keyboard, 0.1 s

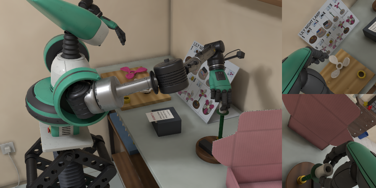R 291 629 1052, 1 100 -1, 8 -1 -100, 26, tips 17 24 125, 24 65 125, 6 65 125, -10 43 56, -22 42 51. L -166 512 1486, 0 100 -1, -100 0 -5, 96, tips 15 12 123, 21 -106 124, 4 -106 125, -13 -107 122, -28 -104 102. Base. Camera 1649, -2 47 88, 100 4 0

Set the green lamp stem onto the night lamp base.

R> z8 thumb -1 -1 0 index 0 2 0 middle 0 2 0 ring 0 -1 4 little 0 -1 2
